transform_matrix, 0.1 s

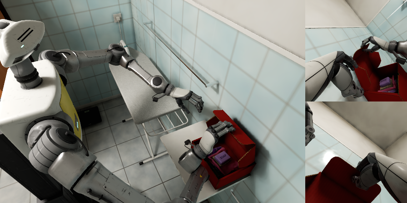R 729 -253 321, 100 0 9, -9 0 100, 0, tips 18 46 132, 23 60 134, 7 60 134, -12 61 132. L 679 -61 259, 38 -51 -77, -46 61 -64, 64, tips 12 -11 134, 25 -91 136, 7 -91 135, -11 -92 131. Base. Camera 262 -620 999, 24 67 -70, 92 -39 -6
right matrix: -0.004 -0.090 0.996 0.729 1.000 0.003 0.004 -0.253 -0.003 0.996 0.090 0.321; gripper: 0.000; thumb: 0.018 0.046 0.132; index: 0.023 0.060 0.134; middle: 0.007 0.060 0.134; ring: -0.012 0.061 0.132
left matrix: -0.799 -0.462 0.385 0.679 -0.601 0.611 -0.514 -0.061 0.003 -0.642 -0.766 0.259; gripper: 0.064; thumb: 0.012 -0.011 0.134; index: 0.025 -0.091 0.136; middle: 0.007 -0.091 0.135; ring: -0.011 -0.092 0.131
base: 0.000 0.000 0.000

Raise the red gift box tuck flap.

right matrix: -0.002 -0.096 0.995 0.729 1.000 0.000 0.002 -0.253 0.000 0.995 0.096 0.312; thumb: 0.016 0.074 0.118; index: 0.021 0.038 0.123; middle: 0.006 0.050 0.128; ring: -0.011 0.054 0.129
left matrix: -0.799 -0.462 0.384 0.679 -0.601 0.612 -0.514 -0.061 0.002 -0.642 -0.767 0.259
